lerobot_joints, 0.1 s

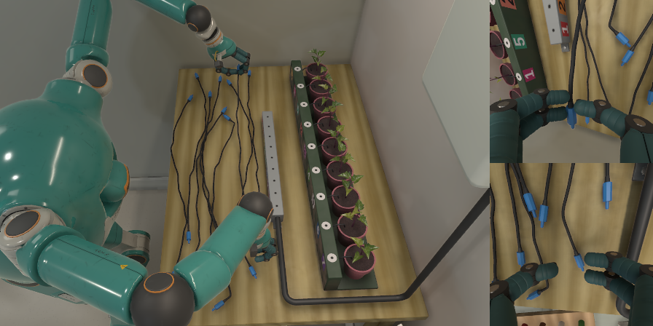R joints 126 63 -107 106 -72 67 -124, 482 -160 53, -6 2 -100, 99 9 -6, 29, tips 0 -24 130, 12 23 130, -12 22 131. L joints 71 119 -51 122 90 -52 26, 482 440 146, 48 4 -88, -87 18 -47, 5, tips 0 12 129, 12 -10 130, -12 -11 132. Torso joints 400. Base. Camera 462 -614 1009, 2 62 -78, 100 -4 -1
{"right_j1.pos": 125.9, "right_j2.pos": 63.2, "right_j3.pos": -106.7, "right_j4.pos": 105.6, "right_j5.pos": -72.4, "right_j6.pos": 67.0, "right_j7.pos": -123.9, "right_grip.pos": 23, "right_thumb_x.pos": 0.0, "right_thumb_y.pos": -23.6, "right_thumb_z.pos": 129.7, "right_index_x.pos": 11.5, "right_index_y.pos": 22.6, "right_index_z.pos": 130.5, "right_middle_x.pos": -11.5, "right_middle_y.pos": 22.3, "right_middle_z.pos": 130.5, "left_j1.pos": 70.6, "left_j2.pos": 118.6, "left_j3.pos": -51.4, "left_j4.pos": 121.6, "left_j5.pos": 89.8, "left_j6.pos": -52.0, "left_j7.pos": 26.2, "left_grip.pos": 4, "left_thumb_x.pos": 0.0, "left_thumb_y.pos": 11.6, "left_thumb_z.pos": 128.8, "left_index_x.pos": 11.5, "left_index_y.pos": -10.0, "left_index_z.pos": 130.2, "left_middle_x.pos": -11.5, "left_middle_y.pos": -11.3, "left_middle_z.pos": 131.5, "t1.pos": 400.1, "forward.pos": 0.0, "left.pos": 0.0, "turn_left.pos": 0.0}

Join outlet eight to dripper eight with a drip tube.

{"right_j1.pos": 126.8, "right_j2.pos": 65.9, "right_j3.pos": -107.3, "right_j4.pos": 107.9, "right_j5.pos": -74.9, "right_j6.pos": 68.6, "right_j7.pos": -126.8, "right_grip.pos": 16, "right_thumb_x.pos": 0.0, "right_thumb_y.pos": -19.3, "right_thumb_z.pos": 129.7, "right_index_x.pos": 11.5, "right_index_y.pos": 17.9, "right_index_z.pos": 130.5, "right_middle_x.pos": -11.5, "right_middle_y.pos": 17.7, "right_middle_z.pos": 130.5, "left_j1.pos": 70.6, "left_j2.pos": 118.6, "left_j3.pos": -51.4, "left_j4.pos": 121.6, "left_j5.pos": 89.8, "left_j6.pos": -52.0, "left_j7.pos": 26.2, "left_grip.pos": 0, "left_thumb_x.pos": 0.0, "left_thumb_y.pos": 7.7, "left_thumb_z.pos": 126.5, "left_index_x.pos": 11.5, "left_index_y.pos": -7.3, "left_index_z.pos": 128.7, "left_middle_x.pos": -11.5, "left_middle_y.pos": -5.7, "left_middle_z.pos": 128.6, "t1.pos": 400.1, "forward.pos": 0.1, "left.pos": 0.0, "turn_left.pos": 0.0}
